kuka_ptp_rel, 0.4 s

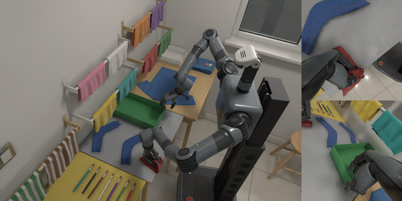R joints 99 92 -124 136 -143 38 -102, 408 -212 126, -1 -1 -100, 97 22 -1, 35, tips 17 21 124, 26 72 125, 6 72 125, -15 73 121. L joints 65 53 -90 102 84 -73 41, 438 167 31, -72 27 -64, -60 23 77, 3, tips 17 -36 123, 24 -55 124, 6 -55 124, -13 -50 121. Torso joints 667. Base. Camera 465 1039 1346, 4 -73 -68, -99 -12 7

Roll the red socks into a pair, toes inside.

R: GRIP(35.1)
L: PTP_REL {A1 -0.36, A2 -0.06, A3 0.59, A4 -1.92, A5 -0.01, A6 0.88, A7 -0.03}
L: GRIP(0.0)
L: SET_thumb({thumb_x -1.1, thumb_y 1.4, thumb_z 0.4})
L: SET_index({index_x -0.1, index_y -1.2, index_z 0.8})
